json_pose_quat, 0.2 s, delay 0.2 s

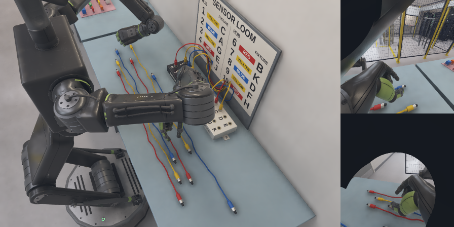R 308 -259 112, -8 -67 -74, -100 3 8, 12, tips 15 28 124, 15 66 125, 7 43 74, -10 40 66, -22 40 59. L 329 365 111, -6 67 -74, 100 -1 -9, 12, tips 15 -28 124, 15 -66 126, 6 -43 74, -10 -40 66, -21 -39 60. Base. Camera 87 -706 896, 26 55 -79, 91 -42 0
{"right": {"position": [0.308, -0.259, 0.112], "rotation": [0.283, 0.659, -0.661, 0.222], "gripper": 0.012, "thumb": [0.015, 0.028, 0.124], "index": [0.015, 0.066, 0.125], "middle": [0.007, 0.043, 0.074], "ring": [-0.010, 0.040, 0.066], "little": [-0.022, 0.040, 0.059]}, "left": {"position": [0.329, 0.365, 0.111], "rotation": [0.281, -0.674, -0.646, -0.224], "gripper": 0.012, "thumb": [0.015, -0.028, 0.124], "index": [0.015, -0.066, 0.126], "middle": [0.006, -0.043, 0.074], "ring": [-0.010, -0.040, 0.066], "little": [-0.021, -0.039, 0.060]}, "base": [0.000, 0.000, 0.000]}

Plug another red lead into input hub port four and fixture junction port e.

{"right": {"position": [0.308, -0.264, 0.111], "rotation": [0.282, 0.659, -0.661, 0.220], "gripper": 0.011, "middle": [0.006, 0.043, 0.074], "little": [-0.021, 0.040, 0.059]}, "left": {"position": [0.329, 0.360, 0.113], "rotation": [0.283, -0.674, -0.645, -0.225], "little": [-0.021, -0.039, 0.059]}, "base": [0.011, -0.082, -0.002]}
